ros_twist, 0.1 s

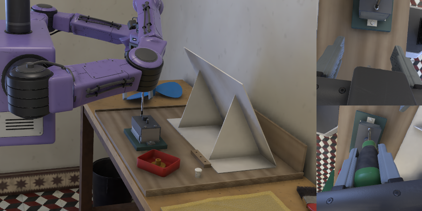R 429 161 1047, 0 0 -100, 88 47 0, 30. L 436 246 938, -1 -57 -82, -100 2 0, 78. Base. Camera 29 -1315 1486, 28 90 -34, 96 -27 7

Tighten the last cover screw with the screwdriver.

right_twist: {linear: {x: 0.006, y: -0.001, z: -0.003}, angular: {x: 0.01, y: -0.01, z: -2.09}}
right_gripper: {position: 0.000}
left_twist: {linear: {x: 0.000, y: 0.000, z: 0.000}, angular: {x: 0.00, y: 0.00, z: 0.00}}
left_gripper: {position: 0.078}
cmd_vel: {linear: {x: 0.000, y: 0.000}, angular: {z: 0.00}}
